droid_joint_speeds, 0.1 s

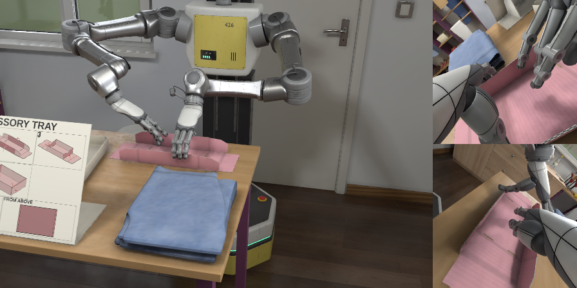R joints 69 64 -73 105 109 -53 -44, 607 -199 52, 0 -4 -100, 1 100 -4, 26, tips 31 105 101, 29 155 105, 3 139 132, -19 156 105. L joints 66 30 -77 111 34 -89 93, 611 -22 35, -4 1 -100, -100 2 4, 104, tips 6 38 116, 25 -138 115, 6 -139 114, -11 -138 113. Torso joints 657. Base. Camera 2023 365 716, -89 -18 -41, -20 98 1

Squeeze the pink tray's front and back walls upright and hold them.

[0.12, 0.12, -0.15, 0.67, -0.42, 0.20, 0.77, 0.64, 0.000, 0.000, 0.000, 0.000, 0.000, 0.000, 0.005, 0.025, -0.022, 0.000, 0.000, 0.000, -0.08, 0.26, 0.02, 0.21, -0.02, 0.05, -0.04, 0.00, 0.001, 0.029, -0.022, 0.000, 0.000, 0.000, 0.000, -0.010, -0.002, 0.000, 0.000, 0.000, -0.004, 0.000, 0.000, 0.00]
